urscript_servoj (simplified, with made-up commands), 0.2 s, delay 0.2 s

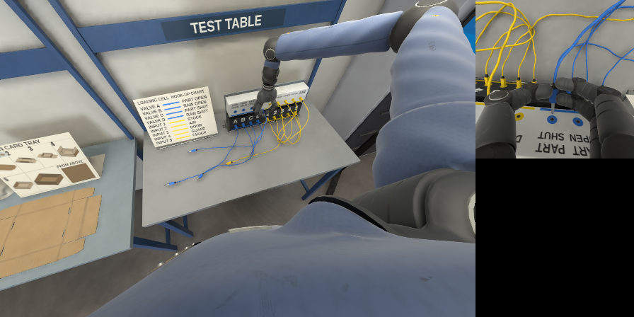R joints 97 49 -115 94 -70 1 43, 792 -401 168, 1 -2 -100, -2 100 -2, 4, tips 0 -15 159, 15 10 160, -15 13 161. Torso joints 891. Base. Head -17 57. Camera 124 -29 843, 51 -15 -85, -29 -96 0
servoj([1.6876, 0.8486, -2.0096, 1.6393, -1.2241, 0.0205, 0.7581])
rq_move(249)
set_thumb([0.000, -0.015, 0.159])
set_index([0.015, 0.010, 0.160])
set_middle([-0.015, 0.013, 0.161])
set_torso([0.891])
set_base([0.000, 0.000, 0.0000])
set_head([-0.2988, 1.0009])

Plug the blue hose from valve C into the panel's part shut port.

servoj([1.6826, 0.8240, -2.0047, 1.5901, -1.2331, 0.0476, 0.7399])
rq_move(255)
set_thumb([0.000, 0.006, 0.144])
set_index([0.015, -0.007, 0.150])
set_middle([-0.015, -0.007, 0.149])
set_base([0.000, 0.000, 0.0001])
set_head([-0.2968, 0.9998])
